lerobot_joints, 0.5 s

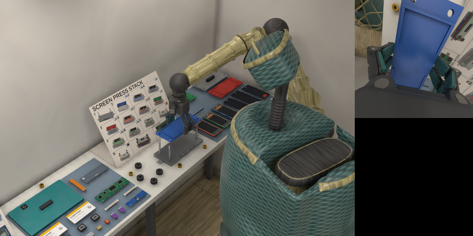R joints 113 26 67 118 103 71 -22, 586 30 125, 0 -1 -100, 95 31 0, 91. Torso joints 643. Base. Camera -717 854 1306, 68 -43 -59, -52 -85 1
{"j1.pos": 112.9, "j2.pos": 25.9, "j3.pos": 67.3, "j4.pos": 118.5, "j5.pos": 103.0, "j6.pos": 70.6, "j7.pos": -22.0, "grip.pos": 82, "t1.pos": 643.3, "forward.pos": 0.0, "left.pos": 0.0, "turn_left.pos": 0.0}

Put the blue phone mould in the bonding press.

{"j1.pos": 112.0, "j2.pos": 25.0, "j3.pos": 66.7, "j4.pos": 118.8, "j5.pos": 101.9, "j6.pos": 69.4, "j7.pos": -20.7, "grip.pos": 71, "t1.pos": 643.4, "forward.pos": 0.0, "left.pos": 0.0, "turn_left.pos": 0.0}
